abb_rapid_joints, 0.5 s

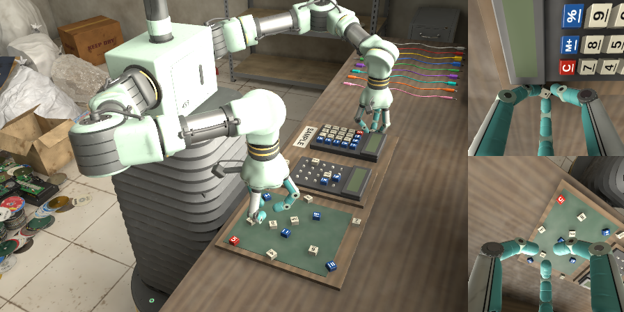R joints 115 53 -107 105 -110 108 104, 473 -299 139, 0 0 -100, -1 100 0, 26, tips 0 -21 133, 18 10 133, -18 10 133. L joints 101 41 -111 84 -107 91 -137, 564 282 29, 1 0 -100, -87 -50 0, 18, tips 0 17 146, 13 -10 146, -15 -8 146. Torso joints 316. Base. Camera 769 -891 744, -43 70 -57, 88 48 -8
T_ROB_R: MoveAbsJ [114.9,53.0,-107.4,104.7,-109.8,107.9,104.3], vmax, fine, tool0;
T_ROB_R: g_MoveTo 26.1;
T_ROB_R: Set_thumb [0.0,-21.0,132.5];
T_ROB_R: Set_index [18.3,10.5,132.5];
T_ROB_R: Set_middle [-18.3,10.5,132.5];
T_ROB_L: MoveAbsJ [101.0,41.1,-111.4,84.0,-107.4,91.2,-137.0], vmax, fine, tool0;
T_ROB_L: g_MoveTo 18.0;
T_ROB_L: Set_thumb [0.0,17.2,146.0];
T_ROB_L: Set_index [13.5,-9.9,145.9];
T_ROB_L: Set_middle [-14.9,-8.5,146.3];
Set_torso [316.2];
Set_base [0.0,0.0,0.0];

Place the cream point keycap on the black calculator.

T_ROB_R: Set_thumb [0.0,-21.2,132.6];
T_ROB_R: Set_index [18.0,10.8,132.4];
T_ROB_R: Set_middle [-18.0,10.8,132.4];
T_ROB_L: MoveAbsJ [105.4,39.0,-109.5,91.1,-107.3,95.6,-124.9], vmax, fine, tool0;
T_ROB_L: g_MoveTo 3.0;
T_ROB_L: Set_thumb [0.0,14.3,144.9];
T_ROB_L: Set_index [11.0,-7.0,144.9];
T_ROB_L: Set_middle [-10.8,-5.5,144.3];
Set_base [0.0,-0.1,0.0];
